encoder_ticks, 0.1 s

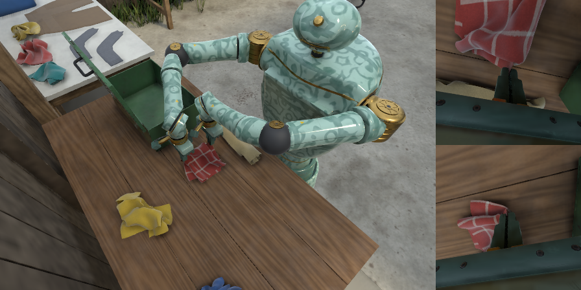R joints 102 38 -101 97 -119 94 31, 525 -180 63, 0 0 -100, 0 -100 0, 2. L joints 105 -21 -106 72 126 -90 118, 393 -174 62, -1 1 -100, 0 -100 -1, 2. Torso joints 254. Base. Camera 737 328 863, -36 -47 -81, -78 62 -2
3206,2475,894,3152,690,3119,2404,2,3244,1809,843,2868,3479,1027,3390,2,254,0,0,2048

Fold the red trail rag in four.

3184,2491,887,3149,679,3095,2399,0,3192,1787,853,2822,3439,1011,3387,0,254,0,0,2048
